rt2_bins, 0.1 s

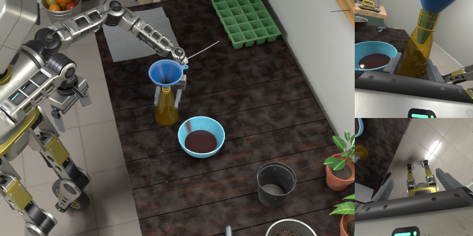R 341 6 383, 0 0 -100, 0 -100 0, 110. L 453 348 141, 35 -92 -19, -93 -36 1, 63. Camera 1106 -677 1638, -31 52 -79, 86 51 0

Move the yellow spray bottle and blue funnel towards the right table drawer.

0 128 128 128 128 128 128 0 122 116 124 128 128 115 115
